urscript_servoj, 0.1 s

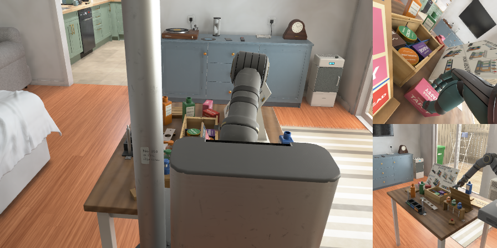R joints 11 47 6 95 -40 1 34, 595 -37 58, 0 0 -100, 100 -5 0, 30, tips 13 17 104, 18 59 105, 3 60 106. Torso joints 577. Base. Camera -500 57 692, 89 8 -44, 9 -100 1
servoj([0.1948, 0.8271, 0.1084, 1.6594, -0.6986, 0.0241, 0.5926])
rq_move(159)
set_thumb([0.013, 0.017, 0.104])
set_index([0.018, 0.059, 0.105])
set_middle([0.003, 0.060, 0.106])
set_torso([0.577])
set_base([0.000, 0.000, 0.0000])

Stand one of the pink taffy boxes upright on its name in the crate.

servoj([0.2873, 0.7423, 0.2238, 1.6841, -0.7023, 0.1122, 0.5510])
rq_move(207)
set_thumb([0.014, 0.027, 0.102])
set_index([0.017, 0.053, 0.104])
set_middle([0.003, 0.055, 0.104])
set_base([0.000, 0.000, 0.0001])
